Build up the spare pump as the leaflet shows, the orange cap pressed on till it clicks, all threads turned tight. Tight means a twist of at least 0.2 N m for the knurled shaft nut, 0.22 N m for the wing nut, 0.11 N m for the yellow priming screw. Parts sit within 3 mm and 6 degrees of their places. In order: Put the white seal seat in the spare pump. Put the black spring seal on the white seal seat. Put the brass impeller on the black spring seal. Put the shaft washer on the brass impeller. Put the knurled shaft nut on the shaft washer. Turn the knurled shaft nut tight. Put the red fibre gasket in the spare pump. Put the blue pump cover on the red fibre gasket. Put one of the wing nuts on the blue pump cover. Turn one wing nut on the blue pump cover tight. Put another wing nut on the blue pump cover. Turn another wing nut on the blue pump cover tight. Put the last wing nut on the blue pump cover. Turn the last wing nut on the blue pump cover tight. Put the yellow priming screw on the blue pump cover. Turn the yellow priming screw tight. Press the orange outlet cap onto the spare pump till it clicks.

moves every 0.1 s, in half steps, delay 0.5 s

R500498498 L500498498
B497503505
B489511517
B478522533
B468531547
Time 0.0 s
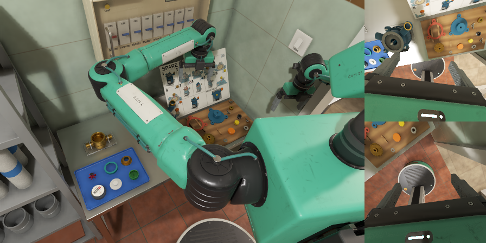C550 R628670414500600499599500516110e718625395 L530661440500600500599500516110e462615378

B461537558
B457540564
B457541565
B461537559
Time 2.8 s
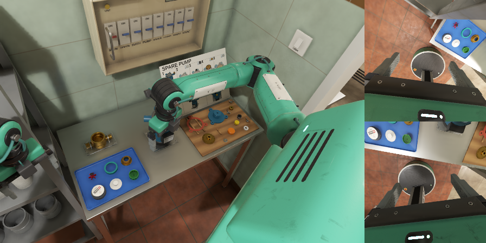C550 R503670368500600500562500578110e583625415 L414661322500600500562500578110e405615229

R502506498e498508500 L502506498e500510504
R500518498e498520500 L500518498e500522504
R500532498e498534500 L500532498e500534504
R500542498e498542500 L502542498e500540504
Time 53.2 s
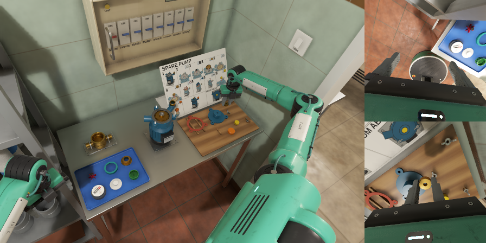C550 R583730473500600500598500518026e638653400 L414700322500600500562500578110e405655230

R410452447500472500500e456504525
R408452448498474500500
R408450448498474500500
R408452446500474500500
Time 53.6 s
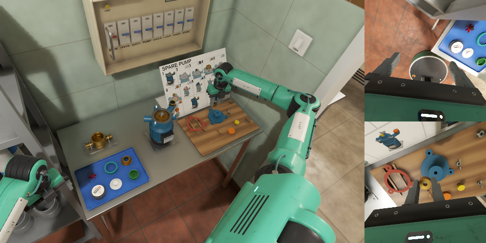C550 R564720462500600500593500537026e635654402 L414700322500600500562500578110e405655230

R408452446500474502500
R410452445500474500500
R408454446500472500500
R406458446500472500500
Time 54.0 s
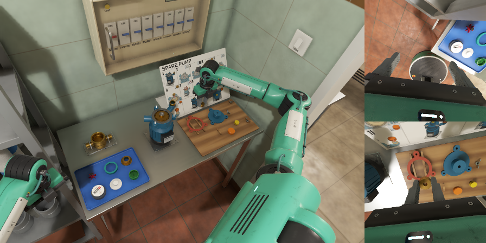C550 R545711451500600500584500555026e627655406 L414700322500600500562500578110e405654230

R404466446500474500500e410494522
R408476446500474500500e409494518
R425494456500480502500
R448514467500486502500
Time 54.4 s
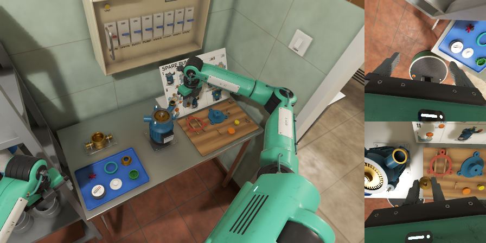C550 R526701440500600500572500570026e614656411 L414700322500600500562500578110e405654230

R476518482
R493510493
hold
hold
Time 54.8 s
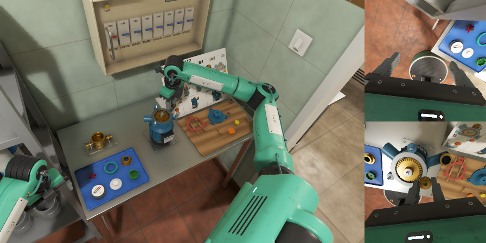C550 R506694429501600500556499583026e596656415 L414701322500600500562500578110e405655230

hold
R500504498
R500508498
R500510498
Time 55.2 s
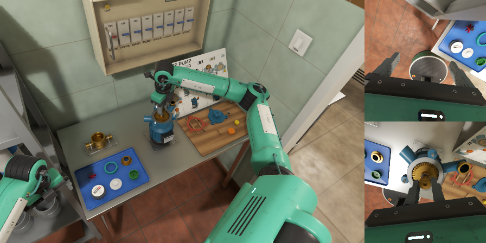C550 R499697425500600500551500586026e590657416 L414700322500600500562500578110e405655230

R500508496
R502508496
R502506498
R500502498500502500500
R500502498500514500500
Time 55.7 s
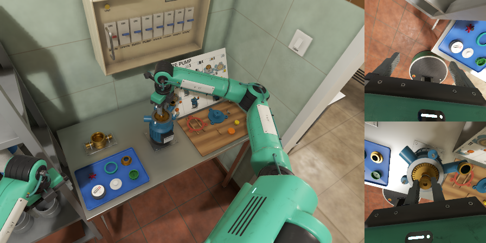C550 R498698425500600500551500586026e590658416 L414700322500600500562500578110e405655230

R500502498500556500500
R500502498500596500500
R500502498498618500500
R500502498498622500500
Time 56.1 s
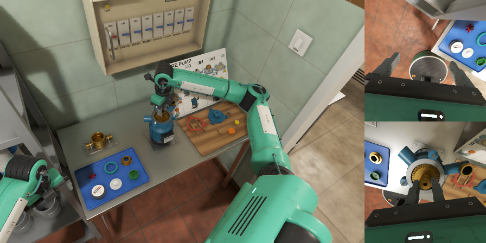C550 R498700425500600500551500586026e591659416 L414700322500600500562500578110e405655230

R500502496500622500500
R500502496500624500500
R500502496498624500500e496500500
R500502496498624502500
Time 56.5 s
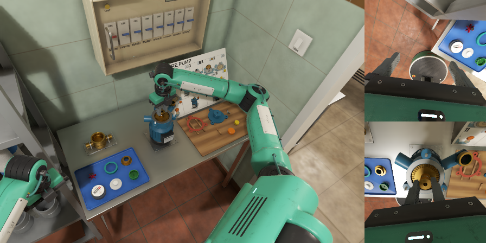C550 R498700425500600500579500561026e590659416 L414700322500600500562500578110e405655230

R500502496500622500500
R500502498500622500500
R500502498500622500500
R500502498500624500500
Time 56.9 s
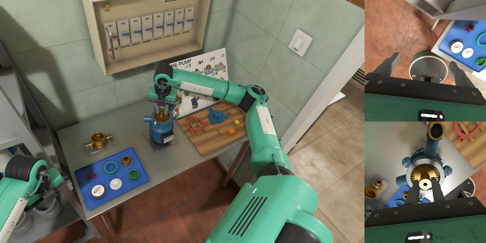C550 R498700425500600500597500478026e590660416 L414700322500600500562500578110e405655230

R500502498500624502500
R500502498500622502500
R500502498500622500500
R500502498498624500500e494500501
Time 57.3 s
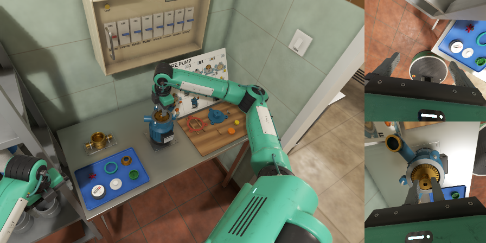C550 R499700425500600500544500410026e590660415 L414700322500600500562500578110e405655230

R500502498500624500500
R500502498500624500500
R500502498500622502500
R500502498500622500500
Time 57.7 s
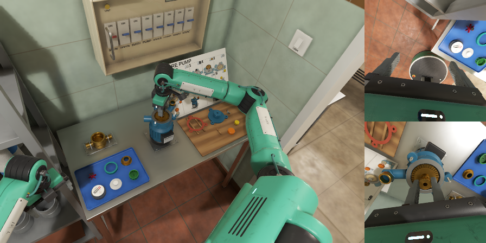C550 R499700425500600500458500409026e590662415 L414700322500600500562500578110e405655230

R500502498500624500500
R500502498500624502500
R500502498500622500500
R500502498500616500500
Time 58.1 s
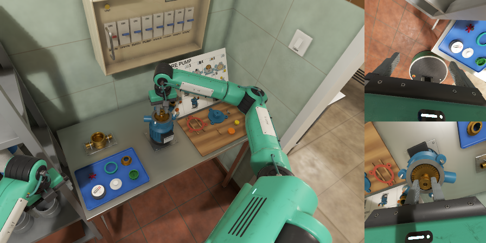C550 R498700425500600500403500476026e590662415 L414700322500600500562500578110e405655230

R500502498500578502500
R500502498500536502500
R500502498500512500500
hold
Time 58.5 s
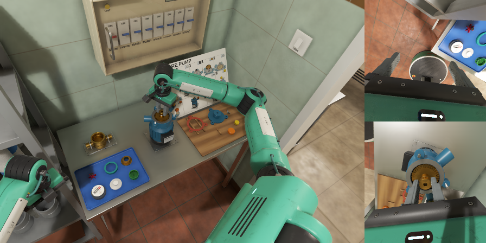C550 R498700425500600500420500560026e589663415 L414700322500600500562500578110e405655230

hold
R500502498500500500510
R500502498500500500507
hold
